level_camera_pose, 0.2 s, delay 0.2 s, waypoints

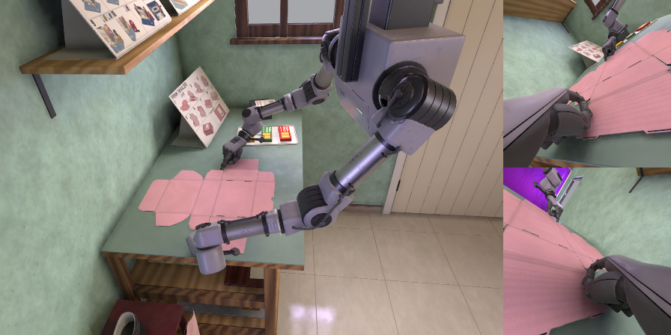R -127 870 1236, -25 94 -25, -68 -35 -64, 0, tips 32 80 93, 27 113 120, 5 40 64, -11 38 58, -27 36 54. L -191 869 748, -14 94 32, 37 35 -86, 0, tips 33 -79 93, 27 -112 121, 5 -40 64, -11 -38 59, -27 -36 54. Base. Camera 1653, -2 58 81, 100 4 0
R468717559475594475432465436000t500500500i500500500m500500500r500500500l500500500 L452717437486594532537535414000t500500500i500500500m500500500r500500500l500500500 B500500500

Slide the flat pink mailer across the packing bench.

R470718557476594476432466436000t500497503i500496502 L455718437486594532538535414000t500502503i500503501r501501500 B500501500
